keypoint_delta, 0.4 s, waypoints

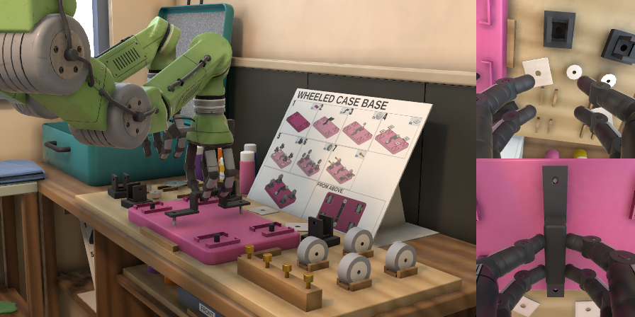R -55 303 1257, -1 100 0, -55 -1 83, 16, tips 18 -16 146, 18 16 146, -18 15 146, -18 -17 146. L -171 270 1491, 0 100 0, -65 0 76, 42, tips 18 29 147, 18 -29 146, -18 -29 147, -18 29 147. Base. Camera 404, 0 19 98, 100 0 0

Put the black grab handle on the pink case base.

R500504500492501513508501489t500522489i500469484m500470484r500530485 L500500500497500503503500496t500500500i500500501m500500500r500500500 B500500500
